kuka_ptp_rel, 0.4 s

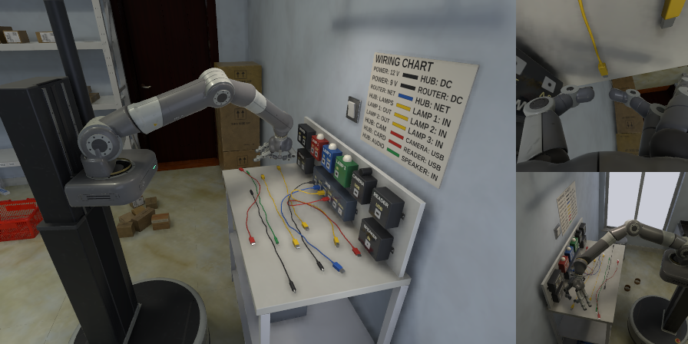R joints -14 65 30 66 -12 42 -156, 677 484 67, 5 50 -86, -98 18 4, 23, tips 0 -24 157, 30 125 157, 0 22 160, -30 124 158. Torso joints 780. Camera 507 -860 671, 4 89 -45, 100 -4 -1

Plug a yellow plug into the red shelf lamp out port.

PTP_REL {A1 0.08, A2 1.13, A3 0.14, A4 -0.44, A5 -0.17, A6 -0.44, A7 -0.44}
GRIP(22.9)
